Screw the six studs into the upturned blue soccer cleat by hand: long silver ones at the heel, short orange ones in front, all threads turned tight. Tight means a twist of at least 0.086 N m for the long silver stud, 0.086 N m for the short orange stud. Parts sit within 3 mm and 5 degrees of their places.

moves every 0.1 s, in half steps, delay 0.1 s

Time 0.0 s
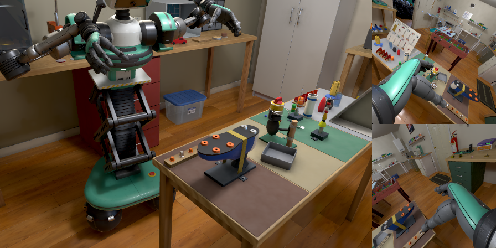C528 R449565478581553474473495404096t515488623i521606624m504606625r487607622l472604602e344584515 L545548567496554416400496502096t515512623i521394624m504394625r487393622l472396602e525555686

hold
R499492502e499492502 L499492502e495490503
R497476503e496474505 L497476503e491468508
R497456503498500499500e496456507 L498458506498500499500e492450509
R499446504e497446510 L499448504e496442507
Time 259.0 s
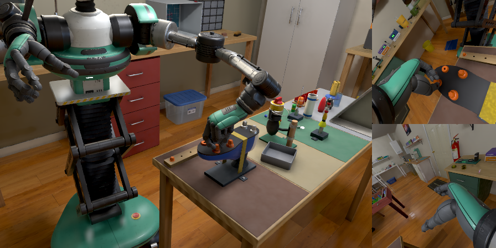C528 R437551389581553474473494404096t515488623i521606624m504606625r487607622l472604602e329567431 L530610433497600499599503510006t515464624i523445624m506442625r490457556l478458551e525557508

L497494497502496495500t500498500i500501500m500501500
L497494499502490495500t500501500i500499500m500499500
L499494498501480497500t500501500i500498500m500498500
L500496500501460497500t500501499i500497500m500497500
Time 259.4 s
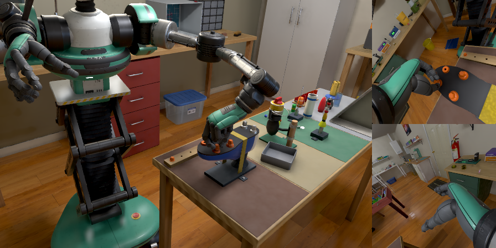C528 R437551389581553474473494404096t515488623i521606624m504606625r487607622l472604602e329567431 L530610433499600500599501517009t515467625i523444624m507441625r490457556l478458551e526557510

L500498500501438497500t500501499i500497500m500497500
L501500502499416498500t500504499i500495500m500496500r500501502l500501501e541492593
L501500502500402500500i500495501r500504504l501503503
L499498503500396500500t500503500i500495501r500501505l500501504
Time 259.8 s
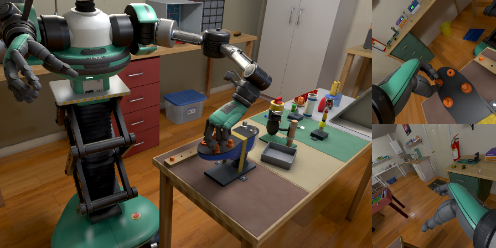C528 R437551389581553474473494404096t515488623i521606624m504606625r487607622l472604602e329567431 L530610433500600501581500559016t515469624i523440624m507437625r490457557l478458551e532556522

L498498501499398498500r500501503l500501503
L497498499497406499500r500499505l500501506e510472555
L497498499498412501500
L498498501500414500500m500499500
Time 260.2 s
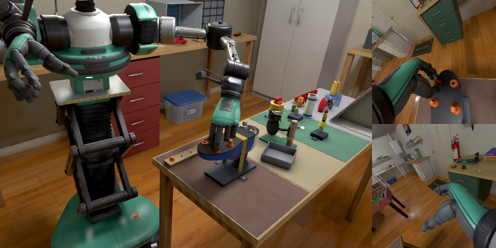C528 R437551390581553474473494404096t515488623i521606624m504606625r487607622l472604602e329566431 L530609433500600500516500599020t515471624i523436625m507436625r490459563l478461558e536551539

L498502501500414500500i500499500r500500502
L499500498500414500500e499502489
L500500496500406500500r500501501
L501500497502396499500r500501501
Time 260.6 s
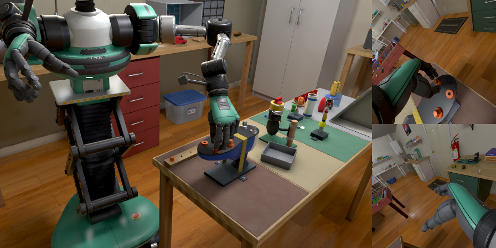C528 R437551390581553474473494404096t515488623i521606624m504606625r487607622l472604602e329567431 L529610433499600500463499593021t515471624i523435625m507435625r490459565l478461559e536549540

L501496497501392497500
L501498497502390499500e478496415
L501500497502390499500
L501500497504390498500e461492401
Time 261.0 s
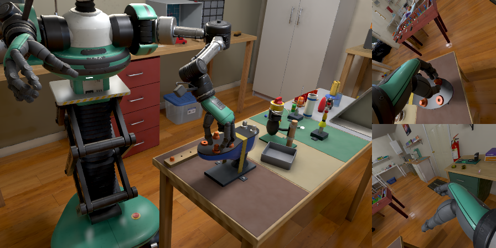C528 R437551390581553474473494404096t515488623i521606624m504606625r487607622l472604602e329566431 L530609432499600499405499532021t515471624i523435625m507435625r490460566l478461559e532550522

L500502500504390498500
L502500499502388499500e450506411
L499504503503388501500e443498412
L499502503504390500500e435480418
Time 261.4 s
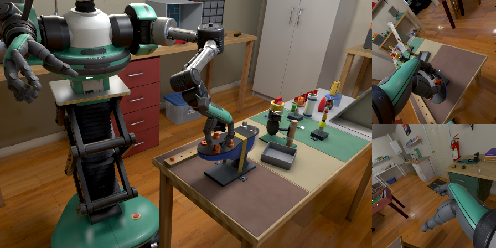C528 R437551389581553474473494404096t515488623i521606624m504606625r487607622l472604602e329567431 L530610432499600499411499455021t515471624i523435625m507435625r490460566l478461559e522550504

L501500502504392500500e430474425
L502498499502392499500e427488433
L500498500499422498500
L500498500500466500500
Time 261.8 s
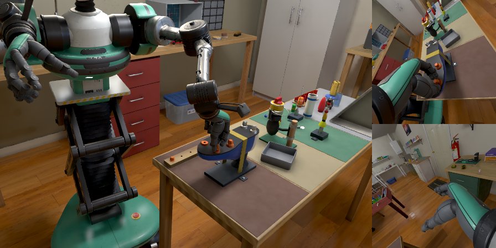C528 R436551389581553474473494404096t515488623i521606624m504606625r487607622l472604602e329567431 L530610432500600500461500408021t515471624i523435625m507435625r490460566l478461559e509547490

hold
L501500502500500500500
hold
hold
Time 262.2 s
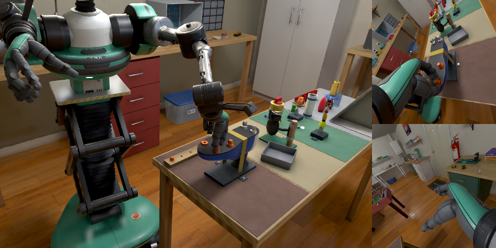C528 R437551390581553474473494404096t515488623i521606624m504606625r487607622l472604602e329567431 L530610433500600500464500407021t515471624i523435625m507435625r490460566l478461559e509548490

L502500499500502500500
L502500499500504500500t500496500i500504500m500504500
L500500500500508500500
L500498500498512501500m500504500e507486506
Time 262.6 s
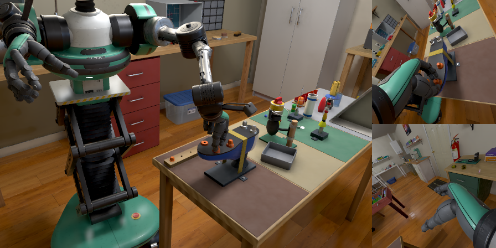C528 R437551389581553474473494404096t515488623i521606624m504606625r487607622l472604602e329567431 L530610432500600501462500408016t515469624i523438625m507438625r490460566l478461559e509548490

L501498502498526501500t500497500i500504500m500504500
L501498502500548500500i500504500m500504500
L498500501500576500500t500497500m500504500
L498500501500598500500t500497500i500503500m500499500e544458552
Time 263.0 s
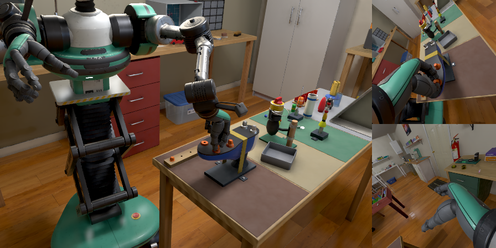C528 R437551389581553474473494404096t515488623i521606624m504606625r487607622l472604602e329567431 L530610432500600500433500425010t516466624i523442625m507441625r490460566l478461559e514543495

L498500501500608500500t500496499i500501500m500502499
L498500501500610500500t500490497i499504499m499505498r500500497l501499498
L499500503501610502500t501485494i499506497m499508496e549470581
L499500503499610503500r500500497l501499497
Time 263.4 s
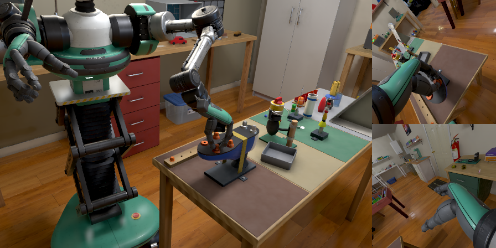C528 R436551389581553474473494404096t515488623i521606624m504606625r487607622l472604602e329567431 L530610432500600500401500485007t516465624i523443625m506442625r490460564l479461558e522537505

L497500503498610501500t500485495i499506498m500508497r500500497
L500500504498610501500r500500497l500500498e540502596
L500500504498610501500r500500497l500500498
L500500504499608503500i499507497r500500497l500500498e525512581
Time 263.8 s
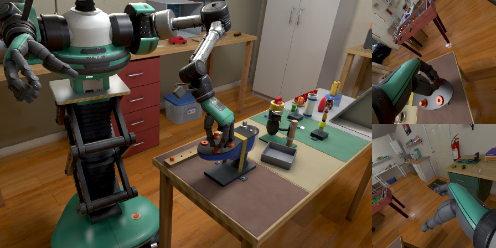C528 R437551390581553474473494404096t515488623i521606624m504606625r487607622l472604602e329566431 L529610433500600500420500560006t517464624i523444625m506442625r490460561l479460556e531534523

L502500504499598503500
L502502504501586502500t499487495m499509496r500499497l500499498
L502502504500580500500
L501500502498578501500
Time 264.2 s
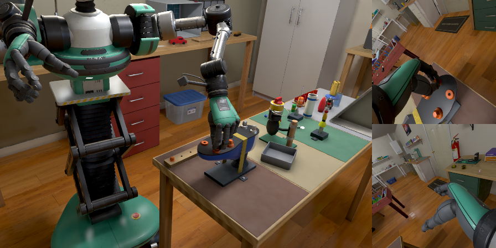C528 R437551389581553474473494404096t515488623i521606624m504606625r487607622l472604602e329567431 L529610433500600501484499599005t516463624i524445624m506442625r490459557l478459553e535538537

L503500501499576503500r499499499l500499498e508552507
L502500499499578503500e506568495
L503500501499586503500t500486495i499505499r500499499e501572478
L503500501501594502500
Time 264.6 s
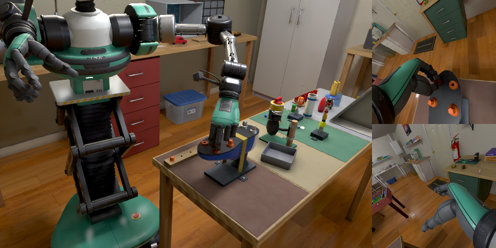C528 R437551390581553474473494404096t515488623i521606624m504606625r487607622l472604602e329567431 L529610433500600500540500592005t516464624i524445624m506442625r490458556l478458551e536550536

L504500498501602502500
L504500498500608500500
L501500497498612501500
L501500497501604502500
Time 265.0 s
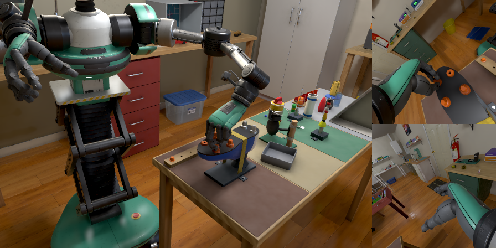C528 R437551390581553474473494404096t515488623i521606624m504606625r487607622l472604602e329567431 L530610433500600500592500539005t516463624i524445625m506442625r490458556l478458551e531556518

L498500496501568502500
hold
Lt498485495i498506498m500509497r499499500
L499498498502500499500
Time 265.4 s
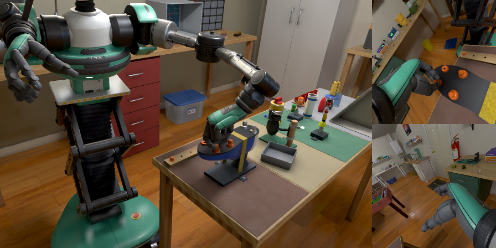C528 R437551390581553474473494404096t515488623i521606624m504606625r487607622l472604602e329567431 L530610433499600499599501510005t517464624i524445625m506443625r490458556l478458551e525557508

hold
hold
L499500498502498499500t498489496i499504498m500506497
L499498498502496499500t499496499i500501499m500502499e502492504
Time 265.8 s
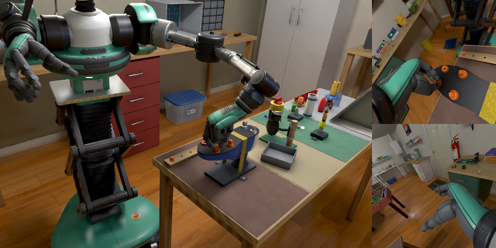C528 R437551390581553474473494404096t515488623i521606624m504606625r487607622l472604602e329567431 L530610433499600500600501510005t516464624i523445625m506443625r490457556l478458551e525557508

L499498498500490500500t500501500i500499500m500499500e508490512
L499498498500480500500t500501500i500498500m500499500
L499498498500460500500t500501500i500498500m500498500
L500498500502438499500t500502500i500498500m500498500
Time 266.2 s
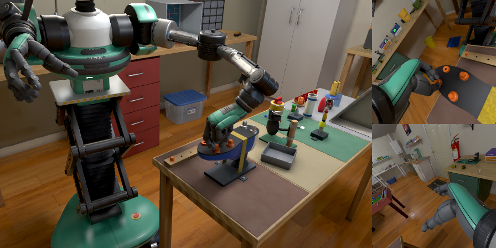C528 R437551389581553474473494404096t515488623i521606624m504606625r487607622l472604602e329567431 L530610433500600500597500525009t517467624i523443625m506441625r490457556l478458551e528556513

L498498501502416499500t499505499i500493500m500494500r500501501l500501501
L499500503500402500500t499506500r500500503e536486600
L499500503500398500500t499503500r500502506l501502505
L498498501498398501500r500501504l501501503
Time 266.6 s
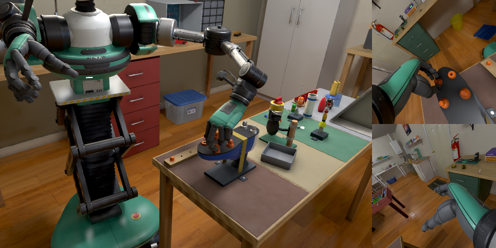C528 R437551390581553474473494404096t515488623i521606624m504606625r487607622l472604602e329566431 L530610433500600501561499579020t516471624i523436625m506436625r490458559l478460553e535553531

L496498500498406501500r501503504l500500504
L497498499500412500500r501502503l500501504e504468533
L499500498500416500500r500500504
L500500500500416500500l501501503
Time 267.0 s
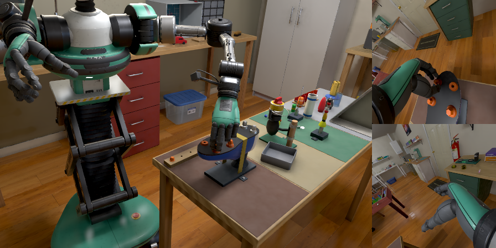C528 R437551390581553474473494404096t515488623i521606624m504606625r487607622l472604602e329567431 L529610433500600501501499600020t516471624i523436625m506435625r490461564l478461558e536548540

L500500500500416500500r500500502
L499498498500408500500r500500501
L499498498502398499500
L500498496501392497500
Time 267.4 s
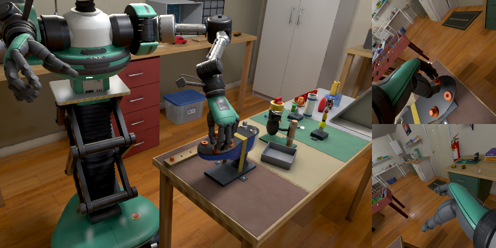C528 R437551390581553474473494404096t515488623i521606624m504606625r487607622l472604602e329567431 L529610433499600500440499580020t516471624i523436625m506435625r490460566l479461559e535546535

L500500496501390497500
L501500497502390499500e470498406
L502500499502390499500
L502500499504390498500
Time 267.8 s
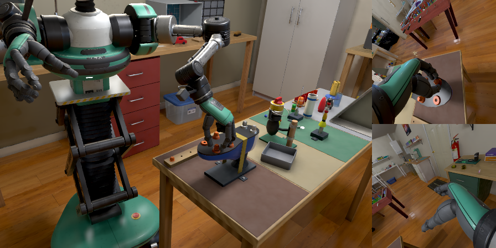C528 R437551389581553474473494404096t515488623i521606624m504606625r487607622l472604602e329567431 L530610432499600499403499525020t516471624i523436625m506435625r490460566l479461559e532546522

L500502500504390500500e450516406
L500500500503390501500
L500502500503390501500e440496422
L499502503503390501500e432480424
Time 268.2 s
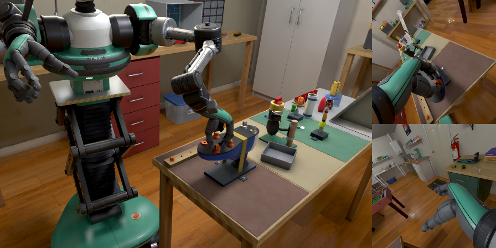C528 R437551389581553474473494404096t515488623i521606624m504606625r487607622l472604602e329567431 L530610432499600500420499441020t516471624i523436625m506435625r490460566l479461559e520549500

L501498502502390499500e427484428
L500500500502418499500
L502498499499462498500
L501500502500490500500
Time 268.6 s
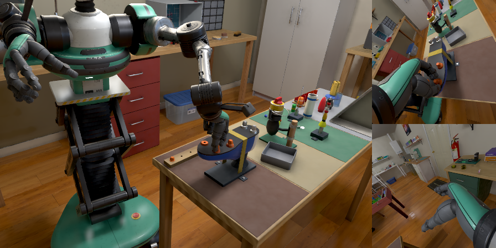C528 R436551389581553474473494404096t515488623i521606624m504606625r487607622l472604602e329567431 L530610432500600500464500407020t516471624i523436625m506435625r490460566l479461559e509548490

hold
hold
L500498500500502500500i500499501m500501500
L499498498500504500500t499495500i500503501m500505500
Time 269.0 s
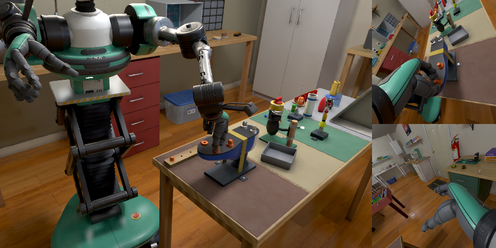C528 R437551390581553474473494404096t515488623i521606624m504606625r487607622l472604602e329567431 L530610433500600500465500406020t516471624i523436625m506435625r490460566l479461559e509548490

L502498499500506500500i500504500
L503500501500506500500i500506500m500505500
L501500502500510500500t500496500i500506500m500505500
L498500501500528500500t501500500i500501500m500501500e513480514
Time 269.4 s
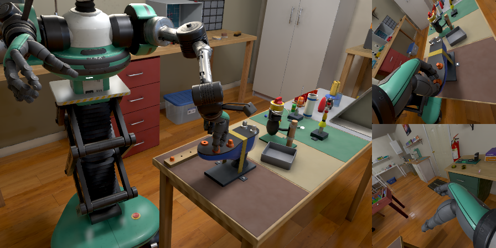C528 R437551389581553474473494404096t515488623i521606624m504606625r487607622l472604602e329567431 L530610432500600501461500408011t515467624i524440626m506441626r490460566l479461559e509548490

L498500501498548501500t501493498i500502498m500503498r500500499l500500499
L498500501498576501500t501487495i499504497m500505496r500500497l500500497
L500500500500598500500t500484494i499506497m500507496l501500497
L500498500500608500500r500500497e547458564
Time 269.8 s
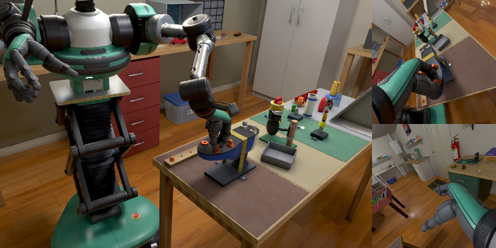C528 R437551389581553474473494404096t515488623i521606624m504606625r487607622l472604602e329567431 L530610432499600500427500432007t516464624i523443624m506442625r490460564l479461558e514543495

L499498503500610500500m500507497r500500497l501499497
L499498503498610501500i499505499e550470578
L499498503498610501500r500500497
L501498502498610501500r500500497l500500498e543488592
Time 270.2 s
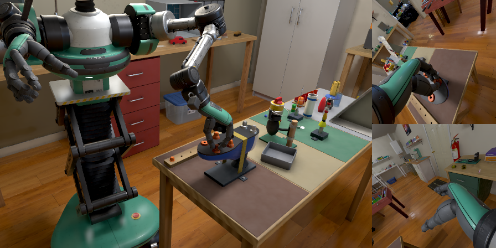C528 R437551389581553474473494404096t515488623i521606624m504606625r487607622l472604602e329567431 L529610432500600500401500515007t516464624i524443624m507442624r490460561l479460554e527535514

L501498502501610502500
L501500502501610502500
L502500504498608501500t499486495m499508497r500499498l500499498e525512581
L502500504496598502500
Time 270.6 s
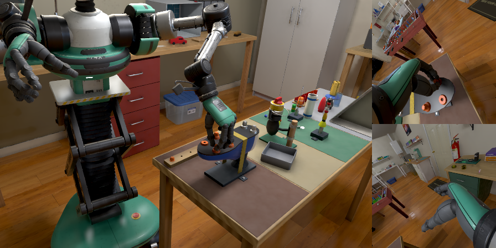C528 R437551390581553474473494404096t515488623i521606624m504606625r487607622l472604602e329567431 L529610433500600501434499575007t516464623i524443625m507441625r490460558l479460553e532536528

L502500504499586503500
L503500501501580502500r499499499l500499499
L503500501498576501500
L502500499498576501500e507546506
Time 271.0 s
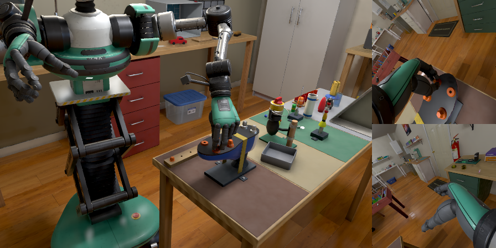C528 R437551389581553474473494404096t515488623i521606624m504606625r487607622l472604602e329567431 L529610433500600501490499600006t515464623i523443625m506441625r490459557l478459551e535538538

L502500499498580501500m500509496r500498499e506568495
L502498499499588503500e501574478
L502500499501594502500
L502500499500602500500
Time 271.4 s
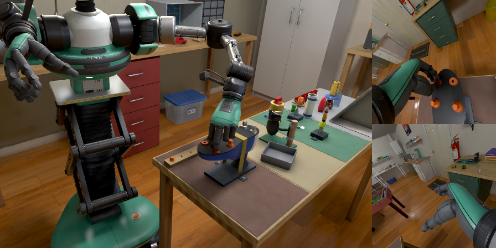C528 R437551390581553474473494404096t515488623i521606624m504606625r487607622l472604602e329567431 L530610433499600501555500583006t515464624i523443625m506442625r490457556l478459551e535553533

L501500497498608501500
L501500497498612501500
L501498497500606500500
L499498498502568499500
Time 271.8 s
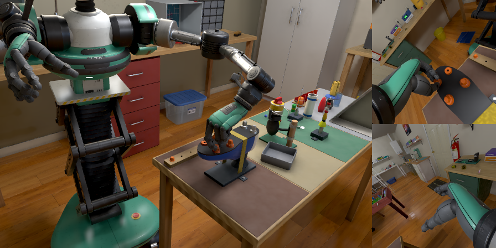C528 R437551390581553474473494404096t515488623i521606624m504606625r487607622l472604602e329567431 L530610433499600499598501522006t516464624i523443625m506442625r490457556l478459551e527557512

L497498499502526499500
L497498499
hold
L497498499501500497500t498489497i499503499m500506498
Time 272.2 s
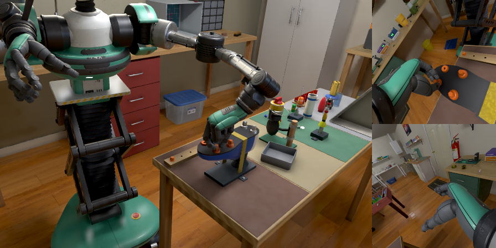C528 R437551390581553474473494404096t515488623i521606624m504606625r487607622l472604602e329567431 L530610433498600500599502510006t516464624i523444625m506442625r490457556l478459551e525557508

Lt499496499i500501500m500502499
L499496498501496497500t500501500i500499500m500499500
L499496498502490499500i500498500m500498500
L499496498500480500500t500501500i500498500m500498500
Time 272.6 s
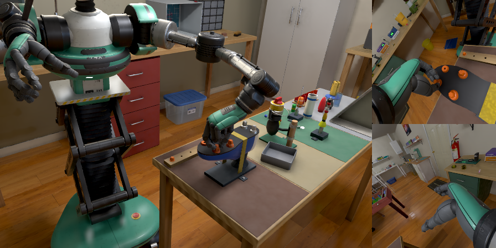C528 R437551390581553474473494404096t515488623i521606624m504606625r487607622l472604602e329567431 L530610433499600500599501513010t516467624i524442625m506441625r490457556l478459551e525557509

L500498500500460500500t500501500i500497500m500497500e527492549
L499500503501440497500t500503499i500497500m500496500
L499500503501418497500i500497500m500497500
L499498503500402500500i500497500m500498500r500501502l500501501
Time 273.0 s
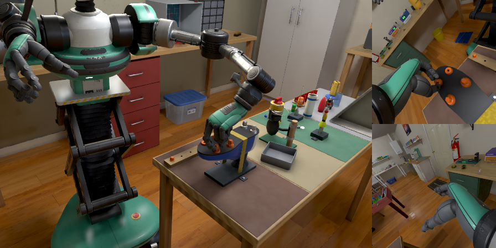C528 R437551389581553474473494404096t515488623i521606624m504606625r487607622l472604602e329567431 L530610433500600501586499551016t516469624i523439625m506437625r490457556l478459551e532556522

L499498503498396501500t499501500i500497500m500498500r500503503l500502505e528480597
L500498500500398500500t499501501r500502506l500501504
L497498499500404500500r500501504l501502504
L497500499500412500500i500499501l501501504
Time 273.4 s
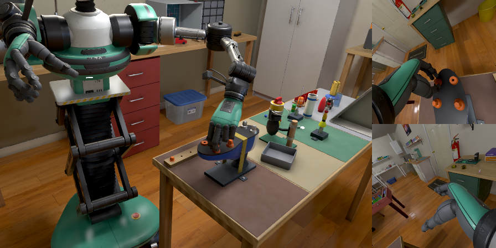C528 R437551390581553474473494404096t515488623i521606624m504606625r487607622l472604602e329567431 L530610433500600501530499595020t515471624i523436625m506435625r490460561l478460555e536551538

L498500501499416498500r500500502l501501504
L500500500500416500500r500500502l500499503
L499498498500416500500r500500502l500500502
L499498498500410500500r500500502l500500501
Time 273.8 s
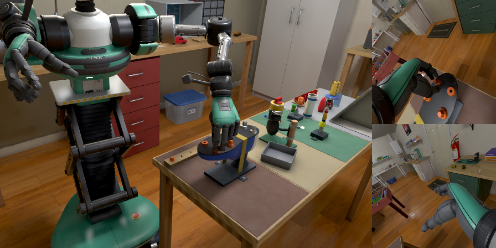C528 R437551390581553474473494404096t515488623i521606624m504606625r487607622l472604602e329567431 L529610433499600501472499596021t515471624i524435626m506435625r490459563l478461559e536548539

L501500497501398497500r500500502
L501500497501392497500r500500502e485492425
L500500496502390499500
L503498497502390499500e470494406
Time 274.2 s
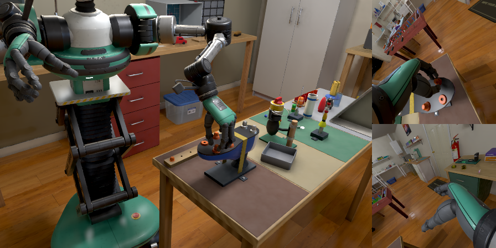C528 R437551390581553474473494404096t515488623i521606624m504606625r487607622l472604602e329567431 L529610433499600500414499552021t515471624i524435626m506435625r490460565l478461559e534547527

L501498497502390499500
L500500500504390498500
L501502502504388498500e451514413
L500502500503390501500e445508415
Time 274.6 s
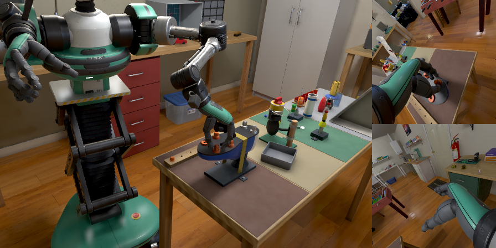C528 R437551390581553474473494404096t515488623i521606624m504606625r487607622l472604602e329567431 L530610432500600499403500476021t515471624i524435626m506435625r490460566l478461559e525549508

L500502500503390501500e439490420
L499504503503390501500e432478426
L501498502502392499500e430490429
L500496500502418499500
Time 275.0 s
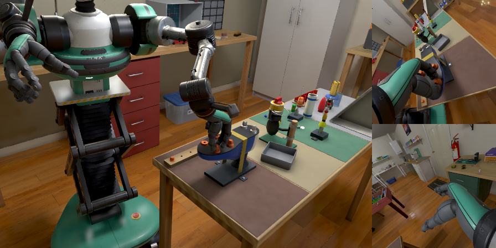C528 R437551389581553474473494404096t515488623i521606624m504606625r487607622l472604602e329567431 L530610432499600500449500414021t515471624i524435626m506435625r490460566l478461559e512546493

L500498500500460500500
hold
hold
hold
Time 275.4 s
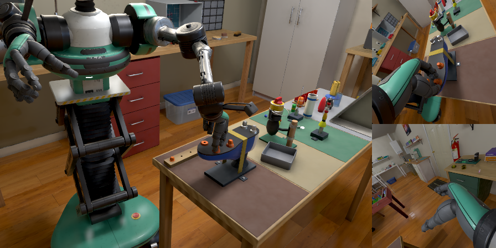C528 R437551390581553474473494404096t515488623i521606624m504606625r487607622l472604602e329566431 L530610432499600500465500406021t515471624i524435626m506435625r490460566l478461559e509548490

hold
L500500500500504500500t500497500i500505499m500503500
L501500502500506500500t500495500i500506499m500504500
L501500502500506500500i500506500m500504500
L501500502500510500500t500495500i500504500m500504500
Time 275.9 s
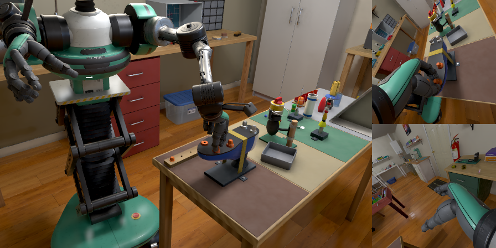C528 R437551389581553474473494404096t515488623i521606624m504606625r487607622l472604602e329566431 L530610432499600500462500407014t515468624i524440625m506438625r490460566l478461559e510548491

L498500501500528500500t500496500i500503500m500504500
L500498500500548500500t500498499i500501500m500499500e524474522
L500500500500576500500t500493498i499503499m500502499r500500499l501500499
L498500501500598500500t501487495i499506497m500505497r500500497l501500497
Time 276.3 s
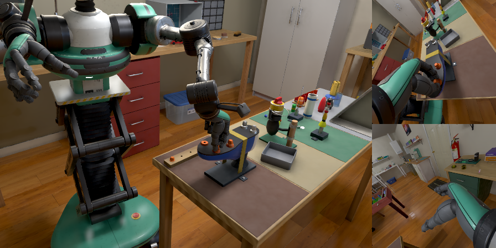C528 R437551389581553474473494404096t515488623i521606624m504606625r487607622l472604602e329567431 L530610432499600500445500416009t515466625i524442625m506441625r490460566l478461559e512545493

L499498503500608500500t501486495i499506497m500506497e549460563
L499498503498610501500t501485495i499506498m500506497r500500497
L499498503498610501500r500500497l501499497e549468581
L499498503498610501500t499485495m500506498
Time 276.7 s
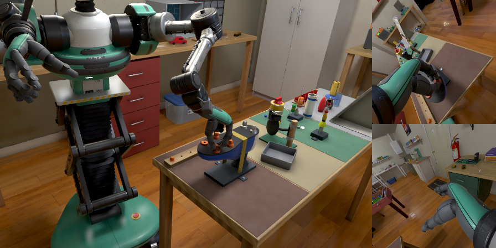C528 R436551389581553474473494404096t515488623i521606624m504606625r487607622l472604602e329567431 L530610432500600500403500475006t517464624i523445624m506441624r490460563l479461557e522538506

L499498503500610500500m499507497r500500497
L501498502500610500500i499506498r500500497l500500498e539502592
L502500504499610503500
L502498504499608503500e525512581
